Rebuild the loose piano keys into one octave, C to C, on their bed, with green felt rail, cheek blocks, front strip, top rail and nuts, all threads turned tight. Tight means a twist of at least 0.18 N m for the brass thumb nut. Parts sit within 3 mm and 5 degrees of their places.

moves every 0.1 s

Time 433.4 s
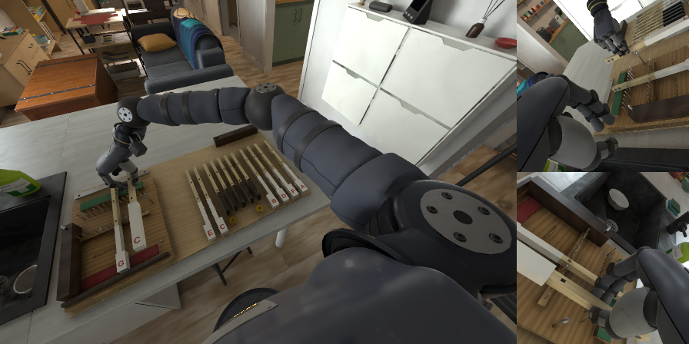C552 R407615329499600495413497451006t515536624i524558625m507557625r490543556l478541551e506558339 L344591269517596524444529422014t515468624i523439625m506439625r490460566l479461559e371557183

R494520499
R499521500
R501516500
R500510500
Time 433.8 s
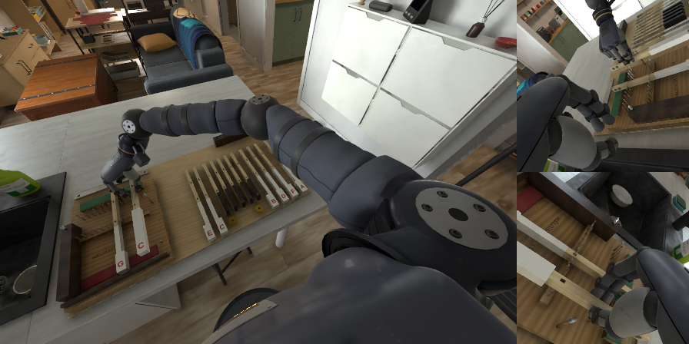C552 R406622329499600495413497451006t515536624i524558625m507557625r490543556l478541551e503563337 L344591269517596524444529422014t515468624i523439625m506439625r490460566l479461559e371557183

R500504500
hold
R501500500
hold
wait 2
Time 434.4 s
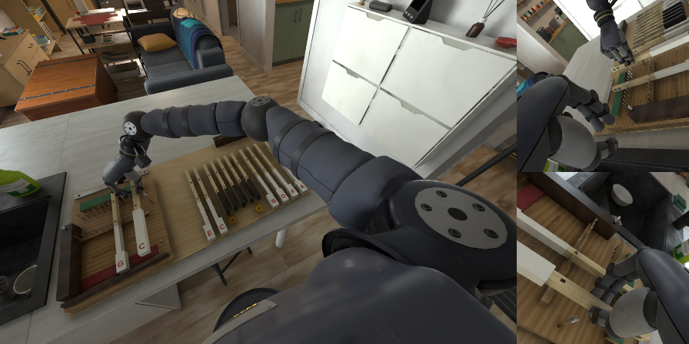C552 R406623329499600495413497451006t515536624i524558625m507557625r490543556l478541551e503564337 L344591269517596524444529422014t515468624i523439625m506439625r490460566l479461559e371557183

R500500500501499501500
R500501500502499501500
R501503500
R501505500
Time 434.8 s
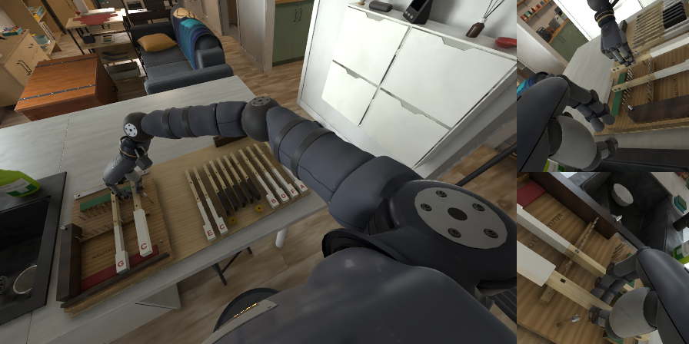C552 R406624329498600497413497450006t515536624i524558625m507557625r490543556l478541551e504564337 L344591269517596524444529422014t515468624i523439625m506439625r490460566l479461559e371557183

R501506500
R500505500
R500504500
R500504500
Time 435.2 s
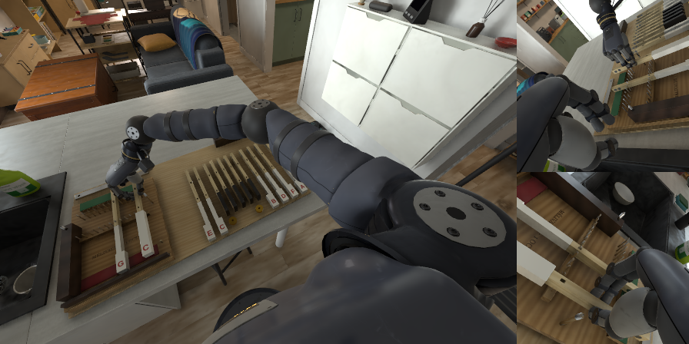C552 R406627329498600497413497450006t515536624i524558625m507557625r490543556l478541551e504565336 L344591269517596524444529422014t515468624i523439625m506439625r490460566l479461559e371557183

hold
hold
hold
R500504499
R500508499
